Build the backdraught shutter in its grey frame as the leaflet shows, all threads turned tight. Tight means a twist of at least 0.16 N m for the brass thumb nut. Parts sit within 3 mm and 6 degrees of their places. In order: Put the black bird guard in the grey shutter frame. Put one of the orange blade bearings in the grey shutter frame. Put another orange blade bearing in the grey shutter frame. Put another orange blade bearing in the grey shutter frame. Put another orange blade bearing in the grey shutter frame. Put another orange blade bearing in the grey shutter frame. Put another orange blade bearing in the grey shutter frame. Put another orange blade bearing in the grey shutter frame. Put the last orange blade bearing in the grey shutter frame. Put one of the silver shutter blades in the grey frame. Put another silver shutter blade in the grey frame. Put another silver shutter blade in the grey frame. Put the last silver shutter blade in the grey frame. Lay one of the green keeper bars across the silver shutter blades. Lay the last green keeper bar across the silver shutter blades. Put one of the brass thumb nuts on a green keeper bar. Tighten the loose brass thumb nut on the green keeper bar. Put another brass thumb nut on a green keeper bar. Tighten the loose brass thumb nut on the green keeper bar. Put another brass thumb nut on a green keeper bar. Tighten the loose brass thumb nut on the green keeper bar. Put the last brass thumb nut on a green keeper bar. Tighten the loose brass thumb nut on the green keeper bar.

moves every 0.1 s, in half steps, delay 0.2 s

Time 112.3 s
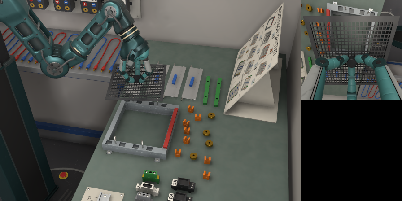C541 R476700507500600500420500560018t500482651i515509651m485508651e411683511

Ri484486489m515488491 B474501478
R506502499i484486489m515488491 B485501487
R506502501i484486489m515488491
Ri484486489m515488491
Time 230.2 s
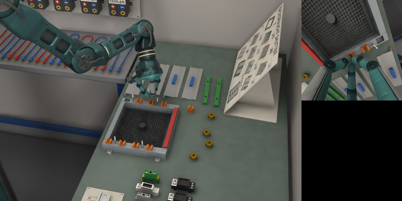C541 R489735525500600499472500596000t500492653i506504654m493504653e436670499

R500522500
R500526497t500507496i490494494m509495495
R500532497501500501500t500508496
R500538497m509495495
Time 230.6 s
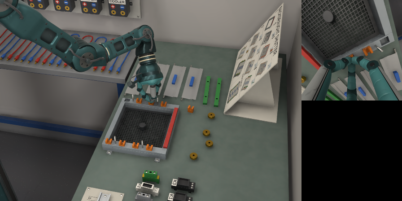C541 R490739525501600500472500596000t500493652i506504653m493504652e437669499

R503540497i490494495
R507540502t500508497i489494495m509495495
R506540503
R498540504
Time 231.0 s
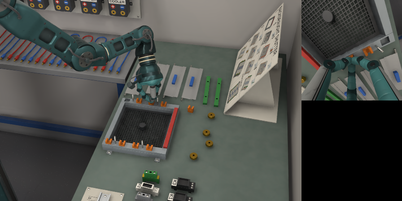C541 R490739525501600501473500596000t500493652i506503652m493504652e437669500

R494540503
R493540495
R496540490
R503540489
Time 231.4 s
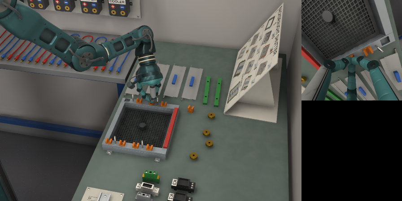C541 R490739525502600500473500596000t500493652i506503652m493504652e437669500

R505530493
R501516499
R500494503
R500468503
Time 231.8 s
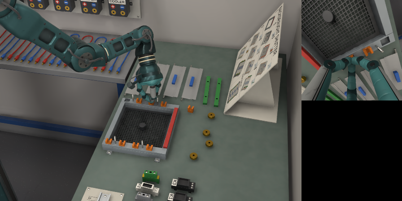C541 R490739525501600501473500596000t500493652i506503652m493504652e437669499

R497450503
R494452500
R494470500
R500488500
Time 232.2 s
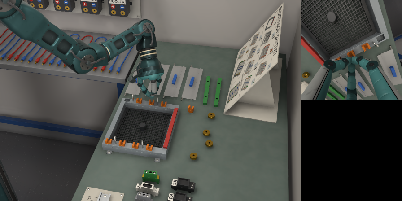C541 R490732526500600500472500596000t500493653i506503653m493504652e436671498

hold
hold
Rt500505498i493496497m505497498
Rt500504498i494496497
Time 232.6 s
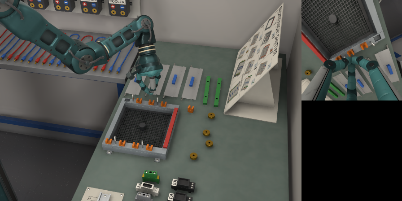C541 R490729525500600500472500596000t500493653i506503653m493504652e435671498

hold
R499500499
R499500499
hold
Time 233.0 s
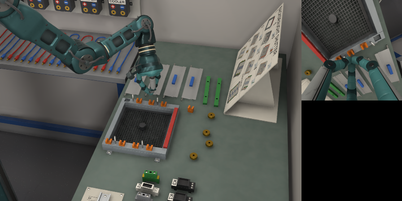C541 R489729526500600500472500596000t500492653i506504654m493504653e435670498

Ri494497496
hold
R501498501t500504498m505497497
R510490505500498500500t500499498i500500498m501500498
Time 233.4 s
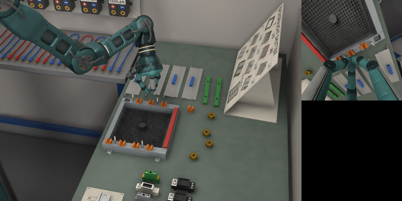C541 R489729525500600500472500596000t500492653i506504653m493504653e435671498

R518482511t500489499i509505499m492504499
R522486512500504500500t500483500i515508500m487508500
R521494511500510500500t500485500
R511498506
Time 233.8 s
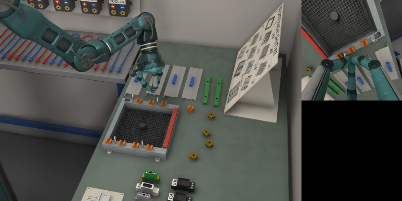C541 R492727527500600500472500596007t500487652i510506652m490506652e437669499

Ri504502500m496502500
R500500500
R500500500t500500501
Rt500501501 B501500499
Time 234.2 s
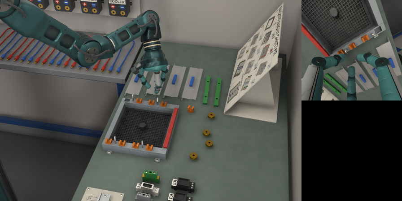C541 R494726528500600500476500597032t500475652i521512653m480512653e440666501

Rt500501500 B509500494
Ri499500500 B524500485
B540499475
R511508503499502501500 B549499469
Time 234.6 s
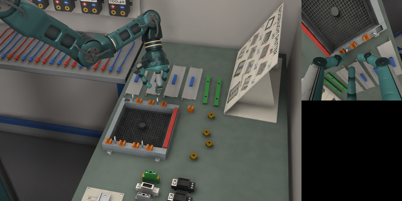C541 R496726528500600501477500597032t500476653i521512653m479512653e441666502

R514508503 B551499468
B546499471
B535499478
B519500488
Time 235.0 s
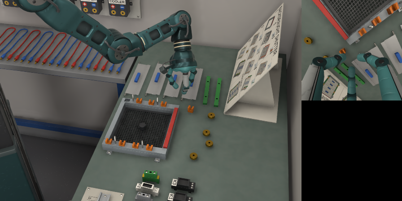C541 R523727526500600500487500599031t500476652i521512653m479512653e463666504

R487492497
hold
hold
hold
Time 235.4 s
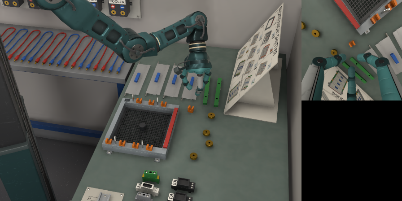C541 R531726523500600500490500599031t500476652i520512653m479512653e474666505

hold
hold
hold
hold
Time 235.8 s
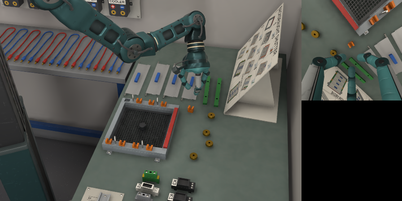C541 R531726524500600500490500599031t500476652i520512653m479512653e474666505

hold
R498502499
R494516498
R487534494
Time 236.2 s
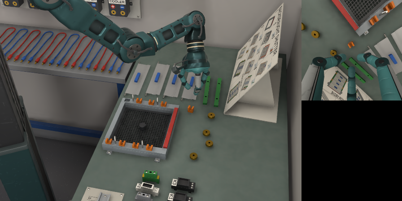C541 R530726524500600500490500599031t500476652i520512653m479512653e474666505

R476552491
R473564488
R481564492
R493558496
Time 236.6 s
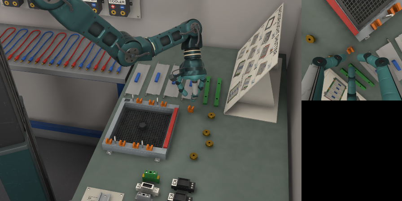C541 R527735522500600500490500599031t500476652i520512653m479512653e471668503

R502546501
R503532500
R500516500
hold
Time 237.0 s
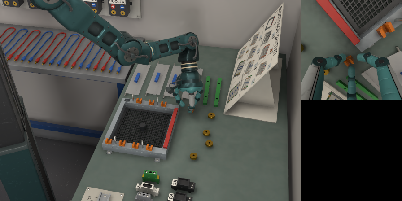C541 R525746522500600500490500599031t500476652i520512653m479512653e471668504

R500498500
hold
Rt500502500i497498500m503499500
Rt500508500i492496500m507496500
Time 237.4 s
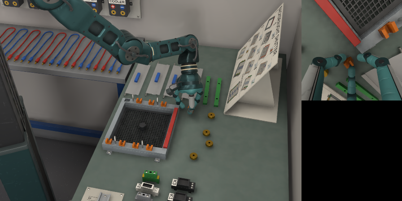C541 R525747522500600500490500599031t500476652i520512653m479512653e472667504

Rt500511500i490494500m510494500
Rt500501500i497498499m503498499
Rt500504498i493496496m507496496
Rt500504497i494497496m507496495
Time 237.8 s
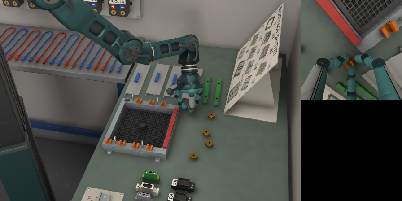C541 R525748522500600500490500599016t500483653i514508653m485509653e472667504

R500498500t500507497m506496497
R500480500
R500458500
R506434502
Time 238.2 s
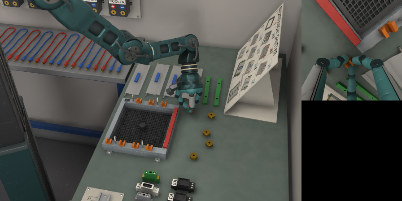C541 R525747522500600500490500599011t500483652i509505650m487508651e472668504

R513420506500502500500i498498499m506496498
R529428509500510500500
R543446507500516500500i498498499
R539472504500518500500i498498499
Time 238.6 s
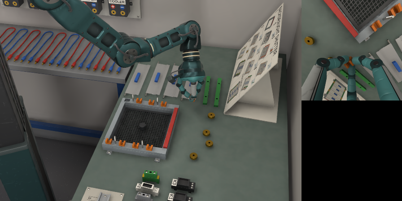C541 R527732522501600500491500600011t500483651i508505650m487508652e470669503

R524492499499516502500
R510500498
R503498500
R499498502501500498500i498498499m505496497
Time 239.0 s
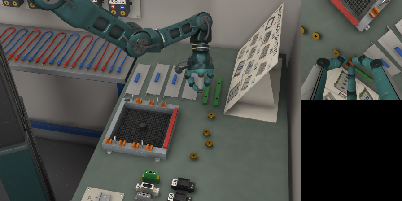C541 R534727523500600500503500600011t500483651i508505650m487508652e479662506

Ri498498499m505495497
Ri498497499m505495497
Ri498497498m505495497
Ri498497498m505495497
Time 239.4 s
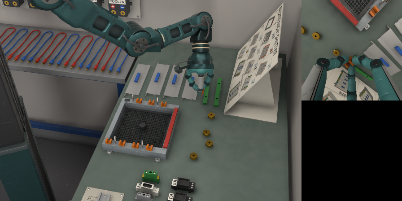C541 R534727523500600500503500600011t500483651i508505650m487507652e479661506

R501500498i498497498m505495497
Ri499497499m505495497
R501500498i499497499m505495497
Ri499497499m504495497
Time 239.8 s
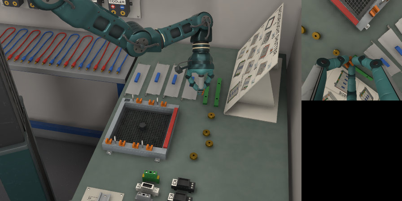C541 R535727523500600500503500600011t500483652i508505649m487507652e479661506

Ri499497499m504495497
Ri499497498m504495497
Ri499497498m504495497 B496500504
Ri499497498m504495497 B486500514
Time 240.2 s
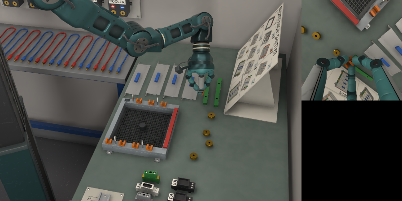C541 R535727523500600500503500600011t500483651i508505650m487508652e479661506

Ri499497499m504495498 B471499529
R492496501t500506498i499497499m504495498 B457498544
Ri499497499m504495498 B448497553
Ri499496499m504494497 B443497556
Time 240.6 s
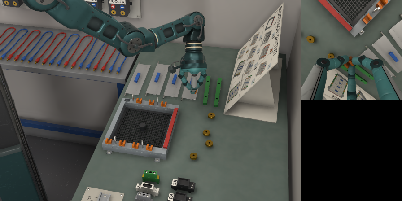C541 R525728527499600500498500600011t500483651i508505649m487508652e472661507

R496496498i499496499m504494497 B442497556
Ri499496499m504494497 B447497552
Ri498496499m505494497 B455498544
Rt500506497i498496499m505494497 B468498531
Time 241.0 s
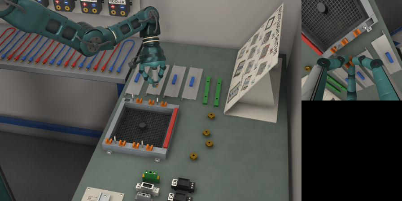C541 R488727536501600500481500598011t500484652i508505649m487508652e443661507

R506504501i498496498m505494497 B482499517
R507504503i498496498m505494497
Ri498496498m505494497
Rt500506498i499496499m505493497
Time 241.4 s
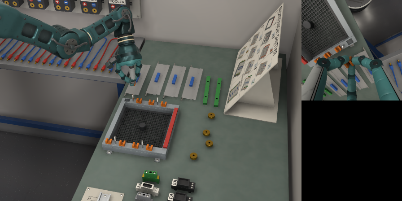C541 R471726538501600500473500596010t500484652i508504649m487508652e424661506

Ri499496499m504493497
Ri499496499m504493497
Ri498496498m505493497
Ri498496498m505493497
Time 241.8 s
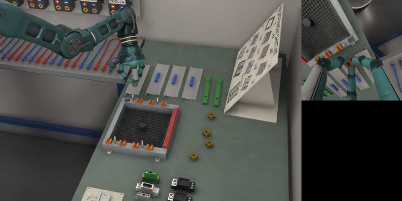C541 R473727538500600500473500596010t500484652i508505650m487508652e425661505

Ri498496498m505493497
Ri498496498m505493497
Ri498496498m505493497
R491502494499500498500i498496498m505493497
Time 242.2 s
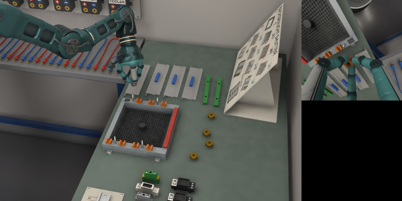C541 R473727538500600500473500596010t500484652i508504649m487508652e425661505

R480506484498500494500t500507497i499496499m505493497
R469516477496500491500i499496499m505493497
R460524471495500489500i499496499m505493497
R467532474495502489500t500506497i498495498m505493496
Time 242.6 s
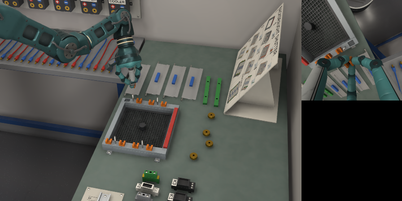C541 R470728536503600499473502596010t500484652i508504650m487508652e423664504

R484540486i498495498m505493496
R498540497i498495498m505493496
R500534500i498495498m505493497
R500524500i498495498m505493497
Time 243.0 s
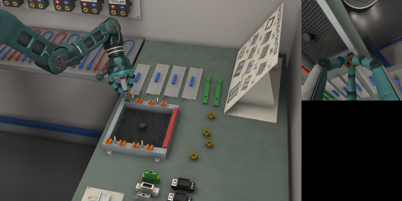C541 R465736532509600497475506597010t500484652i508504650m487508652e415671499

Ri498495498m505493497
Ri498495498m505493497
Ri498495498m505493497
Ri498495499m505493497
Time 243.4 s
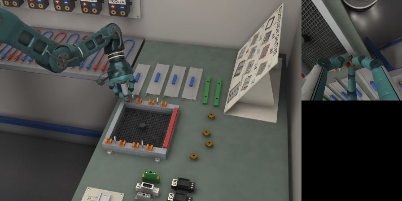C541 R465740532509600497475506597010t500484652i508504650m487508652e416670499

R500502500i498496499m505493497
R499506498503498501500i498496498m505493496
R499508498i498495498m505493497
R499508498i498495498m505493497
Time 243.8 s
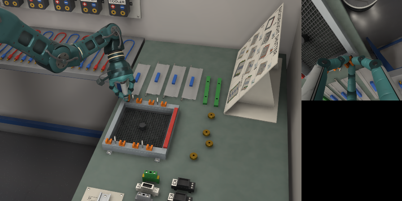C541 R465740532509600497474505597010t500484652i508504650m487508652e416670499

R500506500i499496498m505493497
Rt500506498i499496498m505493497
Ri499496498m505493497
Ri498496499m505493497
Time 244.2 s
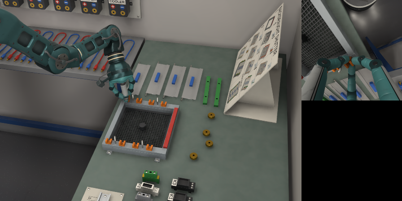C541 R465741532509600498474504596010t500484652i508504650m487508652e415670499

Ri498496499m505493497
Rt500503499i499498500m503496499
Rt500500499i500500499m501500500
Rt500499500i501501500m499500500
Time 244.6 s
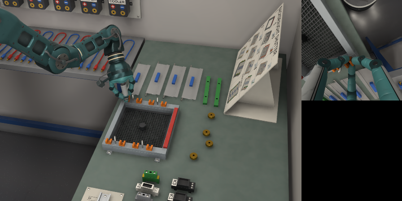C541 R465741532509600498474504596010t500484652i508504650m487508652e415670499

Rt500498500i502501500m498501500
Rt500498500i502501500
Rt500498500i502501500m498501500
Rt500498500i502501500m498501500
Rt500499500
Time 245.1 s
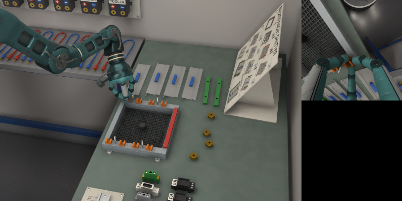C541 R465741532509600498474504596014t500482652i509505650m485509653e415670499

R502494499t500501500
R500482500t500501500i503502501
R502476499500500504500t500500501i505503502
R506480498504498509500t500499500i505503502
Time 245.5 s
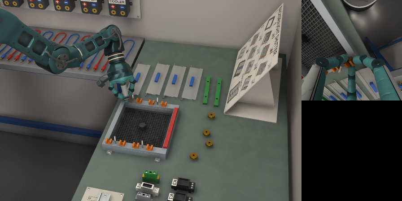C541 R465740531509600498474504596017t500481652i511506650m483510653e415670499

R508486497503498512500t500499500
R506492498502498511500i502501501
R504496500502498506500i502501501
hold
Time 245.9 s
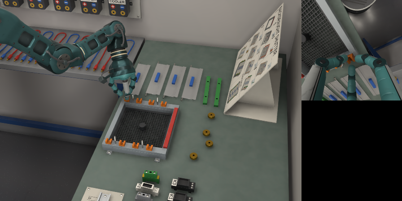C541 R466737531502600500472501596022t500480652i516509652m483510653e417670498

hold
R500498500500500500500
hold
Rt500505500i496497500m505497500
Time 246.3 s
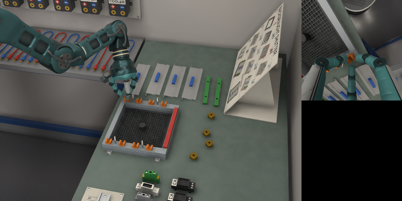C541 R466736531500600500472500596023t500480652i517510652m483510653e418669498

hold
hold
Rt500505500i495497500m505497500
Rt500504500i495497500m505497500
